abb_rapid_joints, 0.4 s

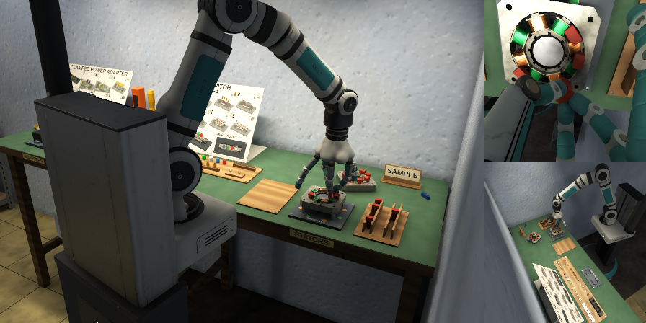R joints 22 18 114 1 48 103, 503 -177 110, 1 1 -100, -59 -81 -2, 8, tips 0 -12 146, 89 -29 145, 7 10 146, -7 10 145, -89 -29 145. Torso joints 630. Base. Camera -477 -632 644, 72 57 -40, 62 -78 0
MoveAbsJ [22.4,18.0,113.5,1.4,48.1,102.7], vmax, fine, tool0;
g_MoveTo 8.3;
Set_thumb [0.0,-11.7,146.1];
Set_index [89.0,-29.0,144.8];
Set_middle [6.9,10.2,145.5];
Set_ring [-6.8,10.4,145.3];
Set_little [-88.8,-28.9,145.5];
Set_torso [629.8];
Set_base [0.0,0.0,0.0];

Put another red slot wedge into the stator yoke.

MoveAbsJ [22.5,18.5,113.6,1.4,47.5,103.1], vmax, fine, tool0;
g_MoveTo 0.0;
Set_thumb [0.0,8.2,132.2];
Set_index [89.4,-29.1,144.7];
Set_middle [-0.9,-5.2,134.9];
Set_ring [0.9,-4.4,135.3];
Set_little [-89.5,-29.0,145.0];
Set_base [-0.1,0.1,0.0];
